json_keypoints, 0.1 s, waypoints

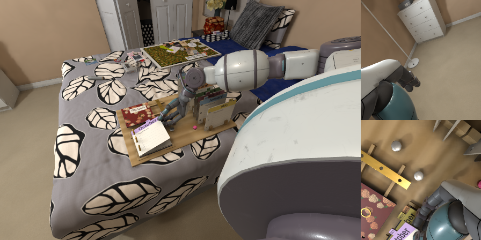R 544 -495 764, 52 76 -39, -22 -32 -92, 6, tips 21 45 153, 33 72 154, 9 72 155. L 788 338 1074, 0 0 -100, -100 0 0, 119, tips 22 14 152, 30 -130 154, 6 -130 154. Base. Head -60 45. Camera 202 -71 1298, 35 -61 -71, -87 -50 0
{"right": {"points": [481.3, -586.8, 810.7, 546.6, -491.2, 776.4, 540.9, -499.6, 752.3], "thumb": [21.4, 45.4, 152.7], "index": [33.3, 71.9, 154.2], "middle": [8.7, 72.0, 154.6]}, "left": {"points": [788.4, 338.1, 1194.3, 718.9, 338.1, 1074.3, 857.9, 338.2, 1074.3], "thumb": [21.5, 13.7, 151.9], "index": [29.9, -129.6, 153.6], "middle": [5.8, -130.1, 154.5]}, "base": [0.0, 0.0, 0.000], "head": [-1.048, 0.784]}

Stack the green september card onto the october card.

{"right": {"points": [483.8, -586.4, 813.4, 547.8, -493.2, 771.0, 540.8, -503.4, 746.6], "thumb": [22.1, 45.2, 152.6], "middle": [8.7, 71.9, 154.5]}, "left": {"points": [787.9, 338.5, 1193.2, 718.5, 338.5, 1073.2, 857.5, 338.5, 1073.2]}, "base": [0.4, -0.6, -0.001], "head": [-1.046, 0.785]}
